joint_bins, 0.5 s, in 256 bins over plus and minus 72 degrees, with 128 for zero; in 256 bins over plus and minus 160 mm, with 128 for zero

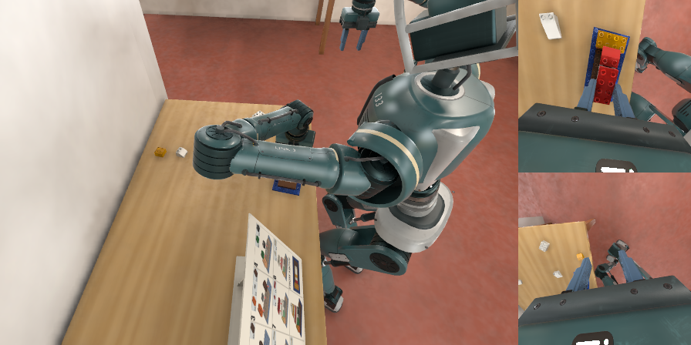R joints 128 68 -103 117 112 -103 96, 360 -299 308, 1 0 -100, -72 -70 0, 50. L joints 106 43 -115 139 80 -62 34, 299 102 121, 9 -18 -98, -90 -44 0, 30. Torso joints 325. Base. Camera 1 650 815, 38 -48 -79, -77 -64 2

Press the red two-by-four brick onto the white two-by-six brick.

128 128 128 128 128 128 128 117 127 127 125 127 124 130 130 1 128 128 128 128
